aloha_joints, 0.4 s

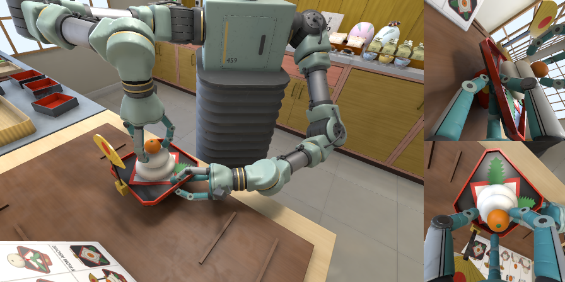R joints 105 60 -103 123 129 -104 41, 408 -290 164, 0 -1 -100, 59 81 0, 62, tips 0 -39 146, 34 20 147, -33 20 146. L joints 47 9 -72 78 -65 37 -90, 455 -227 74, -5 -99 -12, -1 -12 99, 0, tips 0 12 144, 5 -4 147, -4 -4 145. Torso joints 346. Base. Camera 816 -183 515, -77 10 -63, 8 100 5
[0.827, 0.152, -1.251, 1.356, -1.133, 0.638, -1.562, 0.00, 0.000, 0.012, 0.144, 0.005, -0.004, 0.147, -0.004, -0.004, 0.145, 1.832, 1.041, -1.796, 2.138, 2.243, -1.820, 0.713, 0.44, 0.000, -0.039, 0.146, 0.034, 0.020, 0.147, -0.033, 0.020, 0.146, 0.346, 0.000, 0.000, 0.000]

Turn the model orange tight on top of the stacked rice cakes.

[0.826, 0.152, -1.251, 1.356, -1.133, 0.636, -1.561, 0.27, 0.000, -0.014, 0.128, -0.032, 0.018, 0.109, 0.028, 0.016, 0.112, 1.836, 1.038, -1.796, 2.135, 2.248, -1.823, 0.712, 0.44, 0.000, -0.039, 0.147, 0.034, 0.020, 0.147, -0.033, 0.020, 0.146, 0.346, 0.000, 0.000, 0.000]
